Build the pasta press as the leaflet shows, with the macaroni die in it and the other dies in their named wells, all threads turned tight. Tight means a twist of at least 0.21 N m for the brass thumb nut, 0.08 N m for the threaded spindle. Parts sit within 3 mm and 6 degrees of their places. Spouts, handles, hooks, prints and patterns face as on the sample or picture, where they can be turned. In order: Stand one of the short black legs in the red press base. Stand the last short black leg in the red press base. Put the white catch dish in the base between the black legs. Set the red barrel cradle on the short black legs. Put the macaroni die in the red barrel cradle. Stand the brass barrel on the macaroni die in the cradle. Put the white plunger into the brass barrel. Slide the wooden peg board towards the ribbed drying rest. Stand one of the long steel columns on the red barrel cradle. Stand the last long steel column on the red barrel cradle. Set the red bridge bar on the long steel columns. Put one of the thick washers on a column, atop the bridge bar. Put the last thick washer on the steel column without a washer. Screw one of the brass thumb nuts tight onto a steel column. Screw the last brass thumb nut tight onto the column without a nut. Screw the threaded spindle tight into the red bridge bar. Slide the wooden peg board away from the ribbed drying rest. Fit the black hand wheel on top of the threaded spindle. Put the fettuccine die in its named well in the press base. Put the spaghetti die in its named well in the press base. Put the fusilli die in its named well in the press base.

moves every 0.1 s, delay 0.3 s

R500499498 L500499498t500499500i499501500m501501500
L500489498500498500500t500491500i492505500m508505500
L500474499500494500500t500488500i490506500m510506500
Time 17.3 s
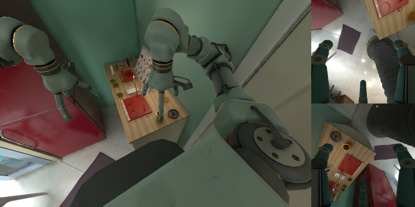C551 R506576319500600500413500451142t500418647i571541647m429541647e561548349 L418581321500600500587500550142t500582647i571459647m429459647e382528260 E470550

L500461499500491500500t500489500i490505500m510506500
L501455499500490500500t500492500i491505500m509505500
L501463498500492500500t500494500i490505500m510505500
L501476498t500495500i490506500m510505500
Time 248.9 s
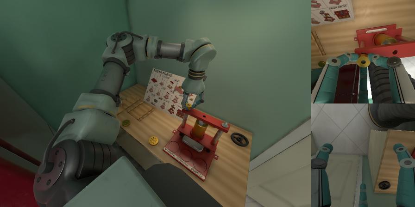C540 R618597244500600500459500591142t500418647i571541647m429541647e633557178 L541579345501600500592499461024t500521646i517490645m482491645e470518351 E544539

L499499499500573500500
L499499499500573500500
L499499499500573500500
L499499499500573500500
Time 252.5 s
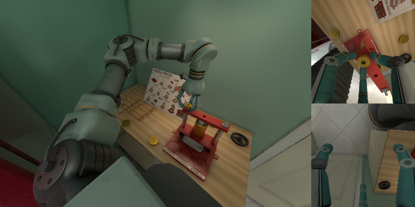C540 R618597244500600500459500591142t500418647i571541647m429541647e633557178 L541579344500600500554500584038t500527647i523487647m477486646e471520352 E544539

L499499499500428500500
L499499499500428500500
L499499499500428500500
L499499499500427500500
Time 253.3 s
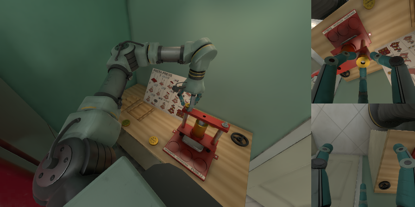C540 R618597244500600500459500591142t500418647i571541647m429541647e633557178 L541579344500600500415500553038t500527647i523487647m477486646e471526354 E544539

L499499499500471500500
hold
hold
L499499499500499500500
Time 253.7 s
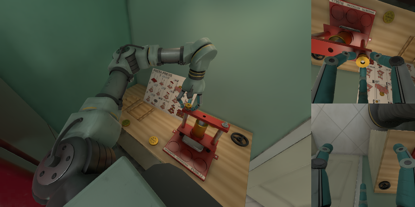C540 R618597244500600500459500591142t500418647i571541647m429541647e633557178 L541579345500600500401500488038t500527647i523487647m477486646e472529355 E544539

hold
Lt500495500i496502500m503502500
L499498500500502500500t500494500i496503500m504502500
L499498500500505500500t500494500i495503500m504502500
L499498500500515500500m504502500
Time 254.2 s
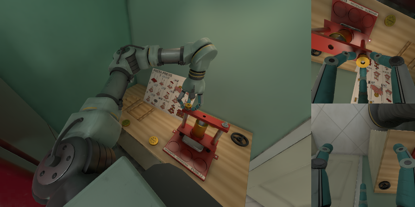C540 R618597244500600500459500591142t500418647i571541647m429541647e633557178 L541579344500600500402500481038t500527647i523487647m477486646e472530355 E544539

L499499500500527500500t500496498i496502498m503502499
L499499500500543500500t500490495i488507494m511506495e500491498
L499499499500557500500t500485492i482512489m518509490
L499499499500566499500t500485493i481513489m519509490
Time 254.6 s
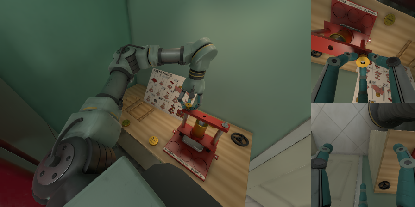C540 R618597244500600500459500591142t500418647i571541647m429541647e633557178 L541579344500600500401500486029t500521647i519489647m480488647e472530355 E544539

L499498499500571499500t500484493i480514488m519510490
L499498499500572499500t500489496i486511493m514506494
L499498499500573500500m514505494
L499498499500573500500i486511492
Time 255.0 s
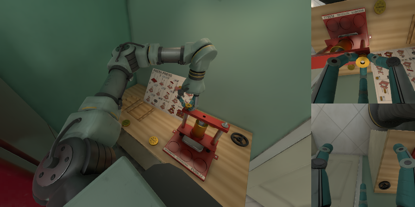C540 R618597244500600500459500591142t500418647i571541647m429541647e633557178 L541580345500600500408500539025t500519646i518488646m481490646e471527354 E544539

L499498499500573500500t500489495
L499498499500573500500t500490495i487511493m514505494
L499499499500573499500t500489495i486512492m515505493
L499498499500573499500t500490496i488510493m513504494
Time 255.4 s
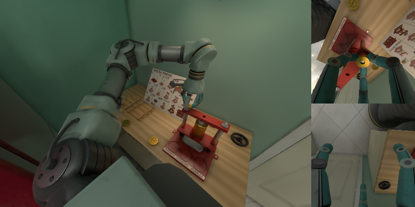C540 R618597244500600500459500591142t500418647i571541647m429541647e633557178 L541580345500600499463501593025t500519646i518489646m481490646e471524353 E544539

L498498500500573499500i487510493
L498498500500573499500i487511493m514504494
L498499500501573500500
L499499500501573500500t500488495i486512492m515505493
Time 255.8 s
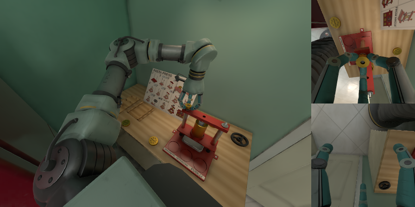C540 R618597244500600500459500591142t500418647i571541647m429541647e633557178 L541580344500600499541501591025t500519646i518489646m482490646e471522352 E544539

L499498500500573500500t500487494i484513491m517506492
L498499500500573499500t500486493i482513489m518507491
L498499500500573499500
L498498500500573499500i483513489
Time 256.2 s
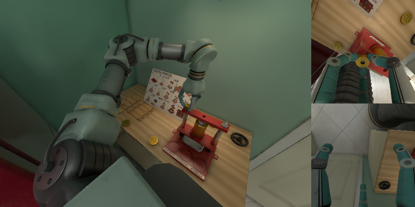C540 R618597244500600500459500591142t500418647i571541647m429541647e633557178 L541580344500600500594500535025t500520646i518489646m482490646e471520352 E544539

L499498500500573500500t500486493i482514488m519507490
L499498500500573500500t500485493i481514488
L499498500500573499500m520508490
L499498500500573499500t500484492m520508489
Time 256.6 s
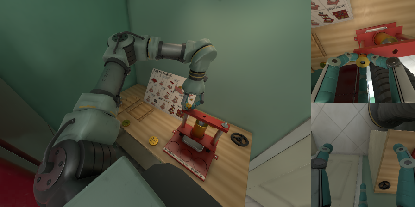C540 R618597244500600500459500591142t500418647i571541647m429541647e633557178 L541580344500600500590500457025t500519646i518489646m482490646e471518351 E544539

L499498500500573499500
L499498500501573500500
L499498500501573500500
L499498500501573500500i480514487
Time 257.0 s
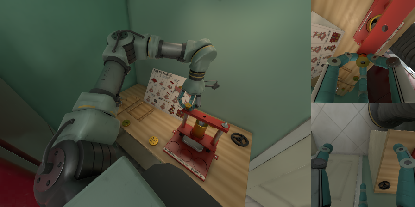C540 R618597244500600500459500591142t500418647i571541647m429541647e633557178 L541580344500600499533499406024t500519646i518490646m482490646e471517351 E544539

L499498499500569500500
L499498499500551500500
hold
L499498499500513500500
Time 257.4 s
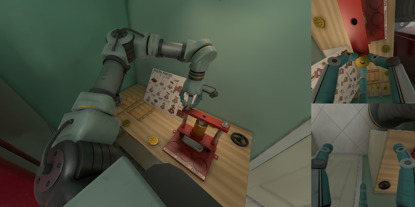C540 R618597244500600500459500591142t500418647i571541647m429541647e633557178 L541580344500600500456500410024t500519646i518490646m483490645e471515350 E544539

hold
hold
hold
L499498499500498500500t500488495i484511491m515506493
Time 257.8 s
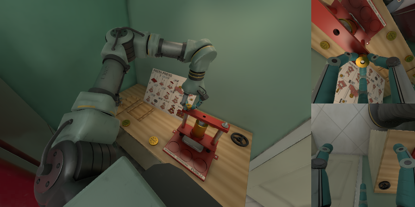C540 R618597244500600500459500591142t500418647i571541647m429541647e633557178 L541580344500600500422500438024t500519646i518490646m483490645e471515350 E544539

L500498499500495500500t500496499i494504498m505502498
L500498499500485499500t500501500i501500500m499500500e502498499
L500498498500473499500t500502500i502499500m498499500
L500499498500457500500t500503500i503498500m497499500
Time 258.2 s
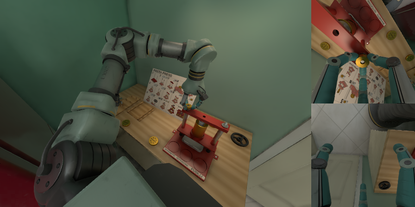C540 R618597244500600500459500591142t500418647i571541647m429541647e633557178 L541580344500600500422500438025t500519646i519490646m483490645e471515350 E544539

L499499498500443500500t500503500m497498500
L499499499500434500500t500502499
L499499500500430500500t500503500i501499500m499499500
L499499500500428500500t500502500i501499500m499500500
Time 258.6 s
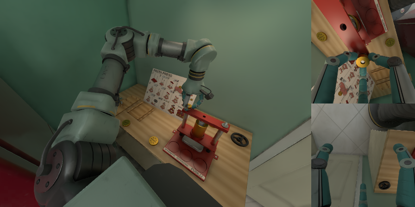C540 R618597244500600500459500591142t500418647i571541647m429541647e633557178 L541580344500600500445500417031t500523647i521488647m480488646e471514350 E544539

L499499500500427500500t500502500
L499499499500427500500m499500501
L499499499500427500500t500501500
L499499499500427500500
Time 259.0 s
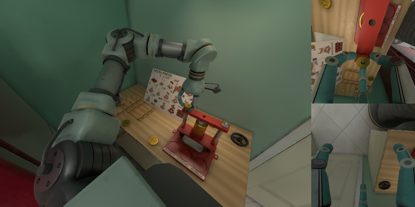C540 R618597244500600500459500591142t500418647i571541647m429541647e633557178 L541580344500600500517500401035t500526646i523487647m478487646e471516350 E544539

L499499499500427500500
L499499500500427500500
L499499500500428500500
L499499500500428500500
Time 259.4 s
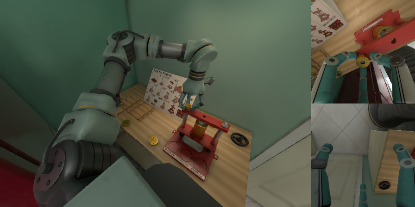C540 R618597244500600500459500591142t500418647i571541647m429541647e633557178 L541580344500600500582500443037t500527646i523487647m477487647e471517351 E544539

L499499499500427500500e503504501
L499499499500427499500
L499499499500427500500
L499499499500427500500
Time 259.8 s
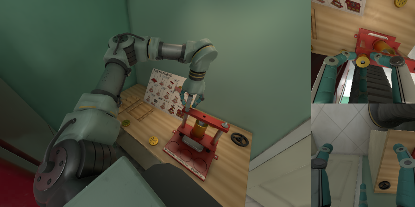C540 R618597244500600500459500591142t500418647i571541647m429541647e633557178 L541580344500600500598500519037t500527646i523487647m477487647e471519352 E544539

L499498499500427500500
L499498500500427500500
L499499500500428500500
L499499499500428500500
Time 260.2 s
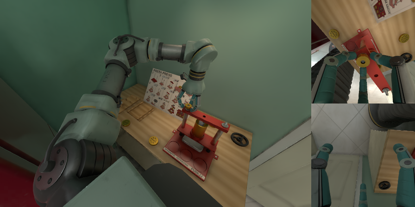C540 R618597244500600500459500591142t500418647i571541647m429541647e633557178 L542580344500600500555500583037t500527646i523487647m477487647e471521352 E544539

L499499499500427500500
L499499499500427500500
L499499500500427499500
L499499500500427499500
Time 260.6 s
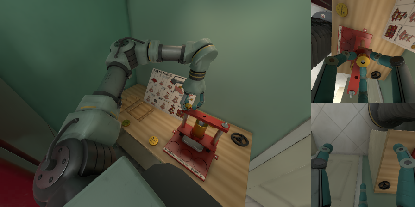C540 R618597244500600500459500591142t500418647i571541647m429541647e633557178 L542580344500600500480500598037t500527646i523487647m477487647e471523353 E544539

L499499499500427500500
L498499499499428500500
L499499499499431500500
L499499499500449500500
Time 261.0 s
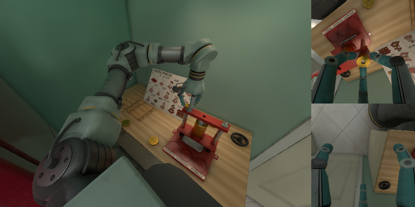C540 R618597244500600500459500591142t500418647i571541647m429541647e633557178 L542580344500600500416500554037t500527646i523487647m477487647e472526354 E544539

hold
hold
hold
hold
